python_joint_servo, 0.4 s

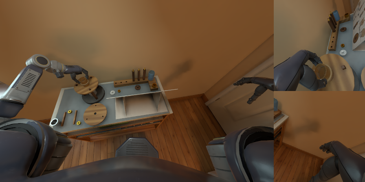R joints 86 57 -37 82 61 -95 -30, 392 -571 301, 0 0 -100, 100 0 0, 96, tips 15 -12 123, 21 106 124, 4 106 125, -13 107 122, -28 104 102. L joints 74 72 -79 74 95 -68 -44, 518 402 225, -1 -1 -100, -79 61 1, 43, tips 15 -16 124, 24 -74 126, 6 -74 125, -10 -43 56, -22 -42 51. Torso joints 655. Base. Head 2 57. Camera 104 2 723, 55 2 -84, 3 -100 0
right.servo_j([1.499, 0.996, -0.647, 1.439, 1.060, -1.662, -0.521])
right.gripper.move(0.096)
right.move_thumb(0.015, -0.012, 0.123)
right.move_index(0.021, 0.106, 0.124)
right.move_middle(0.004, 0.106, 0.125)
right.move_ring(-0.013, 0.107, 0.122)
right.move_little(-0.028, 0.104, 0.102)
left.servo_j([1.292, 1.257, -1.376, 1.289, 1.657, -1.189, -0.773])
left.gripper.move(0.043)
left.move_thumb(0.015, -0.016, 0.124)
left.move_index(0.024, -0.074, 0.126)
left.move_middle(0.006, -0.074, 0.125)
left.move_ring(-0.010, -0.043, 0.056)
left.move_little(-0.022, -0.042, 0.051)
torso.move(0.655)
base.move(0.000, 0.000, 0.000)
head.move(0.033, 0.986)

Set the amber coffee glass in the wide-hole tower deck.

left.servo_j([1.291, 1.237, -1.383, 1.282, 1.643, -1.177, -0.785])
left.gripper.move(0.028)
left.move_thumb(0.015, -0.031, 0.122)
left.move_index(0.023, -0.066, 0.124)
left.move_middle(0.006, -0.066, 0.123)
left.move_little(-0.021, -0.041, 0.051)
